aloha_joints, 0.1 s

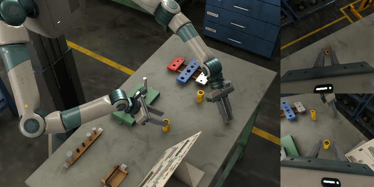R joints 32 31 -52 103 -139 54 4, 643 -60 88, 47 51 -72, 74 -67 0, 50. L joints 63 13 -82 39 -113 36 7, 880 135 30, 52 -22 -83, -39 -92 0, 20. Torso joints 896. Base. Camera 1090 -808 1214, -40 54 -74, 84 55 -6
[1.094, 0.234, -1.433, 0.687, -1.965, 0.634, 0.124, 0.16, 0.558, 0.544, -0.900, 1.798, -2.427, 0.950, 0.070, 0.39, 0.896, 0.000, 0.000, 0.000]

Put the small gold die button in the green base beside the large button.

[1.098, 0.364, -1.467, 0.977, -2.032, 0.682, 0.212, 0.08, 0.557, 0.544, -0.900, 1.799, -2.428, 0.951, 0.071, 0.39, 0.896, 0.000, 0.000, 0.000]
